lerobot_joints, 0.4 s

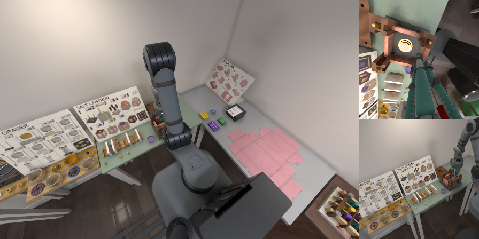R joints -5 16 23 138 -9 23 18, 468 -38 141, 0 -2 -100, -51 -86 2, 20. Torso joints 875. Base. Camera 2 130 839, 50 -31 -81, -52 -85 0
{"j1.pos": -5.4, "j2.pos": 15.9, "j3.pos": 22.6, "j4.pos": 137.5, "j5.pos": -9.0, "j6.pos": 22.6, "j7.pos": 17.7, "grip.pos": 15, "t1.pos": 874.7, "forward.pos": 0.0, "left.pos": 0.0, "turn_left.pos": 0.0}

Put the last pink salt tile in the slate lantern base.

{"j1.pos": -7.4, "j2.pos": 18.9, "j3.pos": 33.3, "j4.pos": 138.5, "j5.pos": -10.1, "j6.pos": 8.9, "j7.pos": 25.1, "grip.pos": 8, "t1.pos": 874.7, "forward.pos": 0.0, "left.pos": 0.0, "turn_left.pos": 0.0}
